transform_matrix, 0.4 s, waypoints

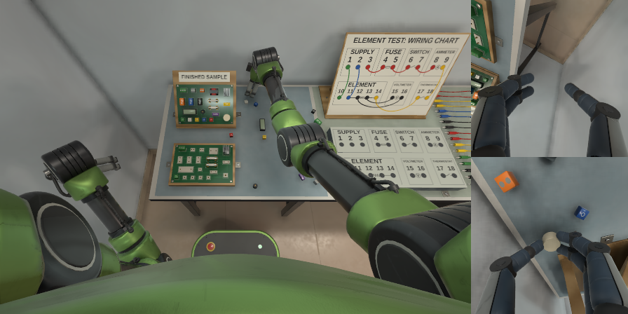R 764 -65 -7, 1 21 -98, -98 19 3, 17, tips 0 -16 144, 12 19 146, -12 17 146. L 355 419 89, 42 -3 -91, -33 93 -18, 48, tips 0 33 145, 12 -32 147, -12 -32 147. Base. Head 0 65. Camera 94 1 741, 42 0 -91, 0 -100 0
right matrix: -0.190 -0.982 0.007 0.764 -0.959 0.187 0.212 -0.065 -0.209 0.033 -0.977 -0.007; gripper: 0.017; thumb: 0.000 -0.016 0.144; index: 0.012 0.019 0.146; middle: -0.012 0.017 0.146
left matrix: -0.847 -0.329 0.416 0.355 -0.373 0.927 -0.027 0.419 -0.377 -0.178 -0.909 0.089; gripper: 0.048; thumb: 0.000 0.033 0.145; index: 0.012 -0.032 0.147; middle: -0.012 -0.032 0.147
base: 0.000 0.000 0.000
head: -0.002 1.135

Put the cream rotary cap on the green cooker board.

right matrix: -0.198 -0.980 0.010 0.764 -0.958 0.196 0.212 -0.064 -0.209 0.032 -0.977 0.048; gripper: 0.002; thumb: 0.000 0.001 0.136; index: 0.012 0.001 0.139; middle: -0.012 0.000 0.140
left matrix: -0.847 -0.329 0.417 0.355 -0.373 0.927 -0.026 0.420 -0.378 -0.178 -0.909 0.144
